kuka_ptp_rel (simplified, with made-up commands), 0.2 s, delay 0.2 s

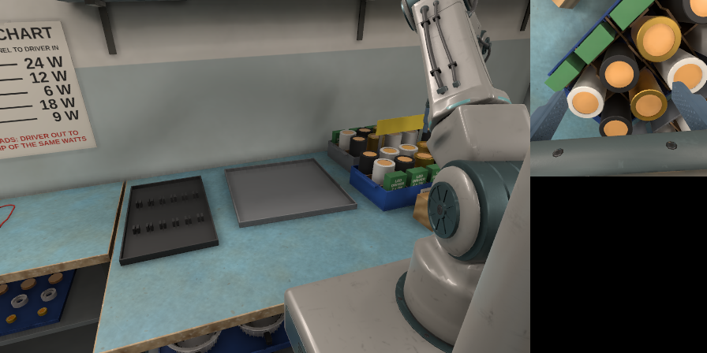R joints 18 50 -41 74 32 69 -25, 524 -406 180, -1 0 -100, 59 81 -1, 110. Torso joints 510. Base. Camera -161 333 486, 86 -24 -45, -28 -96 -3

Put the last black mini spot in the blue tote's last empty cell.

PTP_REL {A1 -4.16, A2 -6.63, A3 -1.94, A4 8.35, A5 -2.92, A6 -1.83, A7 -0.25}
